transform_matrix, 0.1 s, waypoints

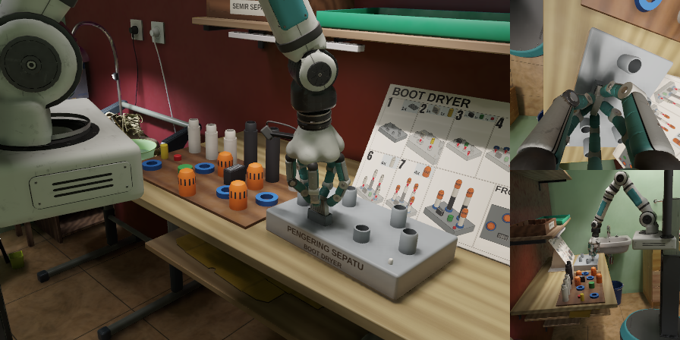R 514 -39 875, 15 6 -99, 90 -41 11, 22, tips 0 -12 146, 26 -8 147, 9 14 148, -17 23 148, -12 -3 147. Base. Camera 0 -692 1254, 47 80 -37, 87 -50 1
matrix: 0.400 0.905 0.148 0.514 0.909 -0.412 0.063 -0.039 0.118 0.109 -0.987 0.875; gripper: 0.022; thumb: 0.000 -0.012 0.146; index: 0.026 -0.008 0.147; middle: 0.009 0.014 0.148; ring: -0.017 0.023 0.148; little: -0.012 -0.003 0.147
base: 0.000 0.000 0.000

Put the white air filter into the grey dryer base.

matrix: 0.409 0.911 0.056 0.518 0.910 -0.411 0.047 -0.039 0.066 0.032 -0.997 0.873; gripper: 0.007; thumb: 0.000 -0.011 0.145; index: 0.021 -0.007 0.146; middle: 0.005 0.010 0.147; ring: -0.013 0.021 0.147; little: -0.010 -0.002 0.147
base: 0.001 0.000 0.000
